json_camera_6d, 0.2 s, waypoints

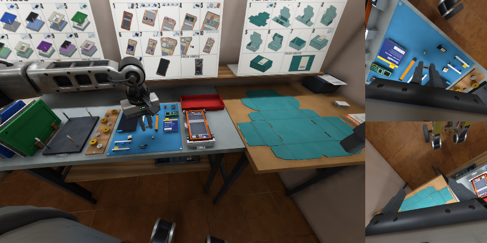R 317 45 183, 0 71 71, -97 -18 18, 110. L -135 18 481, -2 71 71, -88 32 -34, 16. Base. Head 15 45. Camera 408, 0 -71 -71
{"right": {"position": [0.317, 0.045, 0.183], "rotation": [-0.259, 0.683, -0.683, -0.966, -0.183, 0.183], "gripper": 0.110}, "left": {"position": [-0.135, 0.018, 0.481], "rotation": [0.469, 0.630, -0.620, -0.883, 0.321, -0.342], "gripper": 0.016}, "base": [0.000, 0.000, 0.000], "head": [0.261, 0.786]}

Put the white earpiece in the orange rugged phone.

{"right": {"position": [0.317, 0.045, 0.184], "rotation": [-0.259, 0.683, -0.683, -0.966, -0.184, 0.183], "gripper": 0.110}, "left": {"position": [-0.050, -0.017, 0.511], "rotation": [0.288, 0.689, -0.666, -0.956, 0.169, -0.238], "gripper": 0.014}, "base": [0.000, 0.000, 0.000], "head": [0.262, 0.786]}
